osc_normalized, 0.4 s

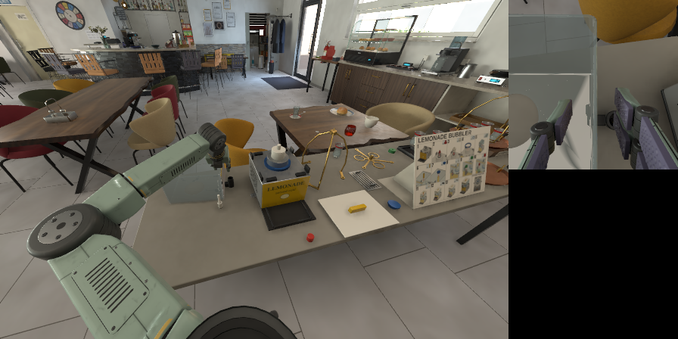R 857 31 119, 51 -3 -86, -6 -100 0, 44. Base. Camera 241 -14 579, 77 -13 -62, -16 -99 0

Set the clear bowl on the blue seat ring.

[0.000, -0.001, 0.003, 0.000, 0.000, 0.006, 1.00, 0.000, 0.000, 0.000]
